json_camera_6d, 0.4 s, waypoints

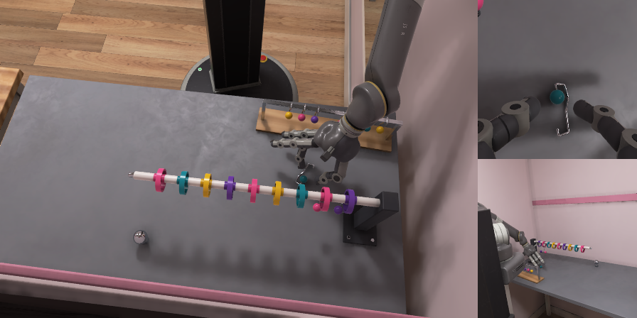R 202 31 987, -36 59 72, -72 -67 18, 38, tips 0 -32 176, 30 123 158, 0 29 178, -30 123 159. Base. Camera 1784, 0 -38 -92
{"arm": {"position": [0.202, 0.031, 0.987], "rotation": [-0.587, 0.453, -0.671, -0.723, -0.666, 0.183], "gripper": 0.038, "thumb": [0.000, -0.032, 0.176], "index": [0.030, 0.123, 0.158], "middle": [0.000, 0.029, 0.178], "ring": [-0.030, 0.123, 0.159]}, "base": [0.000, 0.000, 0.000]}

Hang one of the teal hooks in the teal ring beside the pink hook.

{"arm": {"position": [0.199, 0.036, 0.994], "rotation": [-0.592, 0.448, -0.670, -0.718, -0.671, 0.186], "gripper": 0.038, "thumb": [0.000, -0.032, 0.176], "index": [0.030, 0.125, 0.157], "middle": [0.000, 0.030, 0.178], "ring": [-0.030, 0.125, 0.157]}, "base": [0.000, 0.000, 0.000]}
